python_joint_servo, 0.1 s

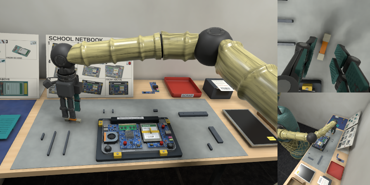R joints 100 6 75 78 -78 -79 6, 793 181 57, 1 0 -100, 89 -46 1, 37. Torso joints 543. Camera 135 186 540, 78 -35 -52, -36 -93 8
arm.servo_j([1.751, 0.112, 1.308, 1.356, -1.355, -1.375, 0.105])
arm.gripper.move(0.037)
torso.move(0.543)

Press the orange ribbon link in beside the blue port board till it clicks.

arm.servo_j([1.742, 0.112, 1.299, 1.351, -1.355, -1.366, 0.099])
